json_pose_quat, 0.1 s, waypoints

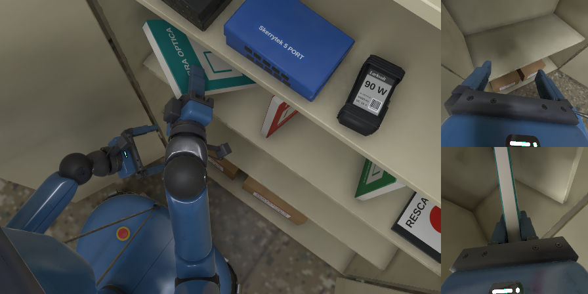R 469 84 1021, 78 54 -33, -53 27 -80, 26. L 351 124 717, 74 -41 -53, -54 -83 -10, 94. Camera 233 -156 1870, 18 13 -98, 59 -81 0
{"right": {"position": [0.469, 0.084, 1.021], "rotation": [0.566, -0.592, 0.562, -0.118], "gripper": 0.026}, "left": {"position": [0.351, 0.124, 0.717], "rotation": [0.095, 0.832, -0.271, 0.474], "gripper": 0.094}}

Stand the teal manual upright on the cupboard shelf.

{"right": {"position": [0.496, 0.088, 1.068], "rotation": [0.520, -0.425, 0.739, -0.051], "gripper": 0.000}, "left": {"position": [0.350, 0.123, 0.717]}}
